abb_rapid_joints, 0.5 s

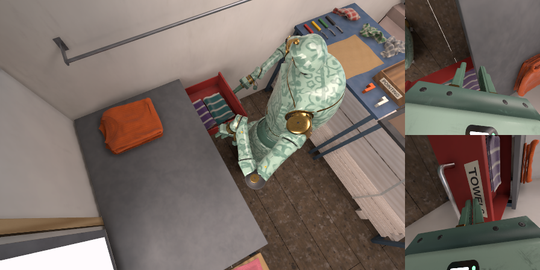R joints -14 55 -31 124 -4 -22 -42, 359 -200 722, 68 48 -55, 46 31 83, 4. L joints 72 58 -78 137 81 -109 27, 437 225 864, 41 5 -91, 90 9 42, 30. Torso joints 261. Base. Camera 487 680 1996, 5 -37 -93, -99 -14 1
T_ROB_R: MoveAbsJ [-13.7,54.6,-31.2,124.2,-3.6,-22.2,-42.5], vmax, fine, tool0;
T_ROB_R: g_MoveTo 4.3;
T_ROB_L: MoveAbsJ [71.9,57.7,-77.8,136.7,80.7,-108.5,27.3], vmax, fine, tool0;
T_ROB_L: g_MoveTo 30.0;
Set_torso [260.7];
Set_base [0.0,0.0,0.0];

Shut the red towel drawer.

T_ROB_R: MoveAbsJ [-2.1,52.0,-38.8,121.8,3.0,-27.7,-44.0], vmax, fine, tool0;
T_ROB_R: g_MoveTo 7.2;
T_ROB_L: MoveAbsJ [71.9,57.7,-77.8,136.6,80.7,-108.4,27.2], vmax, fine, tool0;
